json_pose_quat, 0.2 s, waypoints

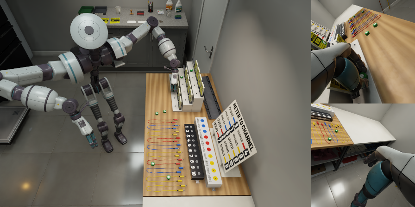R 578 -308 1097, 0 0 -100, 100 0 0, 119, tips 21 -14 152, 30 130 154, 6 130 155. L 374 594 891, 5 1 -100, -81 58 -4, 21, tips 21 -35 153, 30 -75 155, 6 -77 155. Base. Camera 1394 -394 2194, -54 41 -73, 59 81 1
{"right": {"position": [0.578, -0.308, 1.097], "rotation": [0.000, 0.708, 0.707, 0.000], "gripper": 0.119, "thumb": [0.021, -0.014, 0.152], "index": [0.030, 0.130, 0.154], "middle": [0.006, 0.130, 0.155]}, "left": {"position": [0.374, 0.594, 0.891], "rotation": [0.025, -0.457, 0.889, -0.008], "gripper": 0.021, "thumb": [0.021, -0.035, 0.153], "index": [0.030, -0.075, 0.155], "middle": [0.006, -0.077, 0.155]}, "base": [0.000, 0.000, 0.000]}

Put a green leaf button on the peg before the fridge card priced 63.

{"left": {"position": [0.374, 0.593, 0.897], "rotation": [0.026, -0.457, 0.889, -0.009], "gripper": 0.025, "thumb": [0.021, -0.031, 0.153], "index": [0.030, -0.078, 0.155], "middle": [0.006, -0.081, 0.155]}}
